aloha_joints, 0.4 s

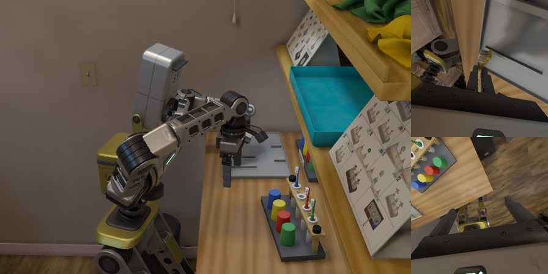R joints 152 33 -118 91 -41 102 -130, 368 -167 1230, 0 0 -100, 0 -100 0, 110. L joints 94 106 -105 90 -58 102 -89, 207 483 915, -21 -62 -75, 91 17 -39, 8. Torso joints 389. Base. Camera 633 -1291 1932, -26 85 -46, 96 29 -1
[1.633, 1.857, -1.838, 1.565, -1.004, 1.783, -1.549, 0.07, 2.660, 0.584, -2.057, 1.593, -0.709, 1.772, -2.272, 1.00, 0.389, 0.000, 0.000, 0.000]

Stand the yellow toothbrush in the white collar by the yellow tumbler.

[1.659, 1.721, -1.678, 1.788, -1.145, 1.835, -1.365, 0.04, 2.660, 0.585, -2.057, 1.593, -0.709, 1.771, -2.272, 1.00, 0.389, 0.000, 0.000, 0.000]
